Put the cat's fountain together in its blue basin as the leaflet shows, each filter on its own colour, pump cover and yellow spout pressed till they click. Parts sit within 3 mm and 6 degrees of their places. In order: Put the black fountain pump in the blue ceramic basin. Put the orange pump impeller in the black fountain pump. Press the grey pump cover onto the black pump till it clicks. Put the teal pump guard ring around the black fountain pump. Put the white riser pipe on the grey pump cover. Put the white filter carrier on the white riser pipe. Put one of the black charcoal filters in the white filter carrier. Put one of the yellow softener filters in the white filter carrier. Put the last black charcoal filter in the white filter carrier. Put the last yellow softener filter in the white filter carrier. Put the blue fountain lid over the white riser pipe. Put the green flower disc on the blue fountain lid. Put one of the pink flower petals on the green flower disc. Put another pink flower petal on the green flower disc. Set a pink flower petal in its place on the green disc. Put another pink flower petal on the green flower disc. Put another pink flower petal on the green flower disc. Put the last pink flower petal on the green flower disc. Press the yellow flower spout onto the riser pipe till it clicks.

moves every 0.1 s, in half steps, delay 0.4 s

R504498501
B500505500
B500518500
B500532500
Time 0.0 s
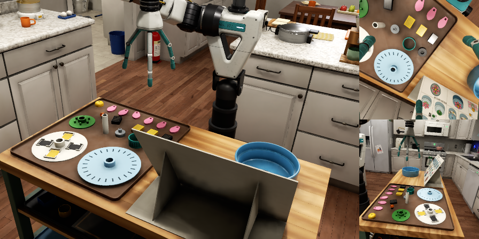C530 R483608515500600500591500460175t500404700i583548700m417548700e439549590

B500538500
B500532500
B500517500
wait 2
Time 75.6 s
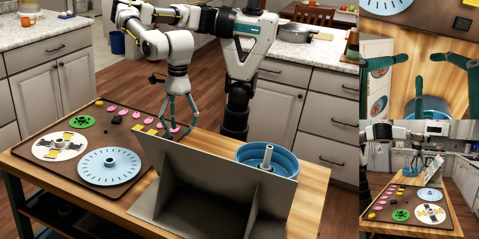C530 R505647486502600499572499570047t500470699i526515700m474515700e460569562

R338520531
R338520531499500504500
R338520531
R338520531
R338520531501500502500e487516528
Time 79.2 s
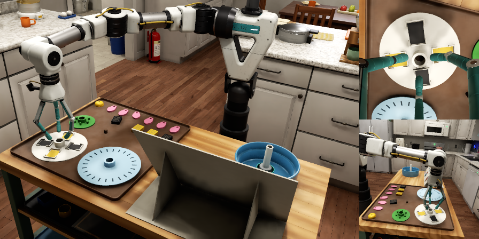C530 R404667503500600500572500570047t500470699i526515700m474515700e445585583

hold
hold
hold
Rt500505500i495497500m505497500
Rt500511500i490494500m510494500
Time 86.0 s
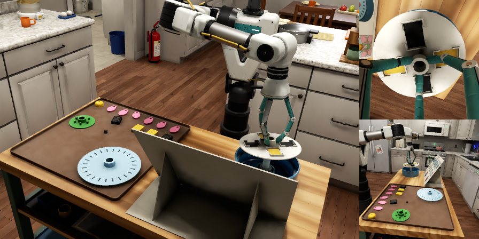C530 R583643474506599487561507579028t500480698i518511699m482511699e505565532

R504502499
R504504499503500503500
R505508497511500505500
R505508495519500507500
R506508493523500508500
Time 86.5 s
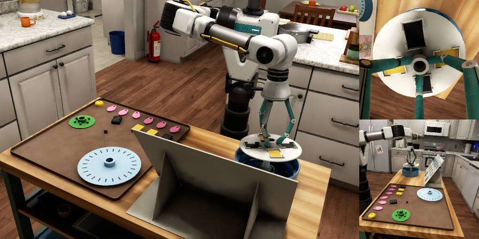C530 R583644473506599488562506578028t500480698i518511699m482511699e506566532

R505506495521500507500
hold
hold
hold
hold
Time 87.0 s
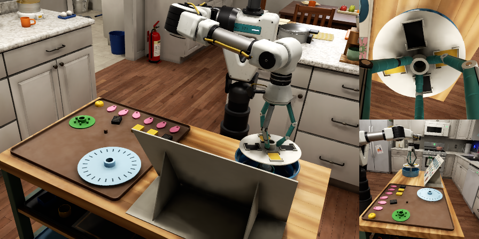C530 R583646472503600496562502579028t500480698i518511699m482511699e511568530

hold
R502506500
R502516500
R502526500
R502534500
R503536503
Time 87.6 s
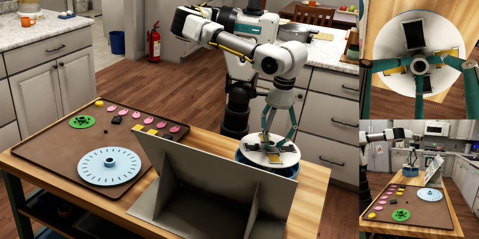C530 R583646472501600502562498579028t500480698i518511699m482511699e514569529

R503538503
R501540502
R502540500
R502538500
R503532503
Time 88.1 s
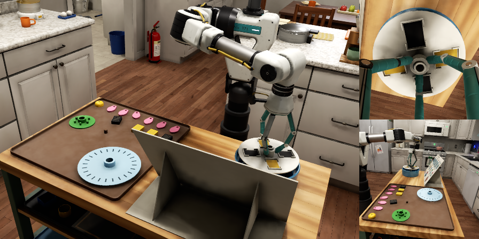C530 R583652472501600502562498579028t500480698i518511699m482511699e514572528

R503524503
R501516502
R502512500
R502510500
R502508500
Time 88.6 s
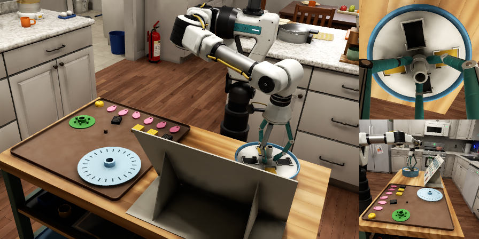C530 R584660472501600502562498579028t500480698i518511699m482511699e515576528

hold
R501504502
hold
hold
hold
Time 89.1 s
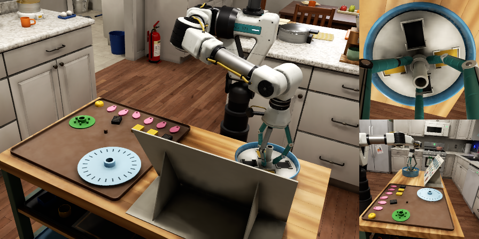C530 R584663472501600502562498579028t500480698i518511699m482511699e515578527

R501502502t500511497i482491494m518490494
Rt500501500i500500501m500500501
Rt500499500i501500500m499500500
Rt500499500i501501500m499501500
Rt500498499i501501499m499501499
Rt500498500i502501500m499501500
Rt500497500i503502500m497502500
Rt500498500m498501500
Rt500498501i503501500m497501500
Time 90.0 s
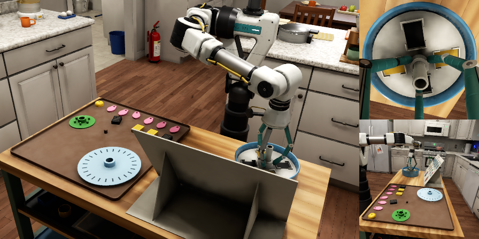C530 R583663472501600501562498579033t500478698i520512699m479512699e514578527

Rt500497501m498501500
hold
Ri501500500
hold
Rt500499500
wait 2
R502488500t500495500i504503500m496503500
R502474500
R502446500
R501422502
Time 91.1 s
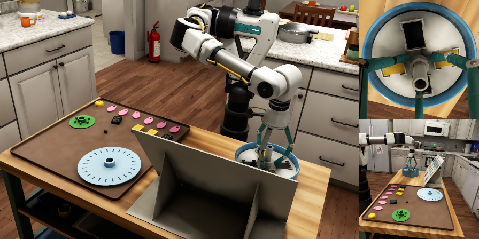C530 R583663472501600501562498579044t500471699i525514699m475514699e514578527

R499402504
R491398510
R468416521
R440440537500498500500
R407474551500496500500
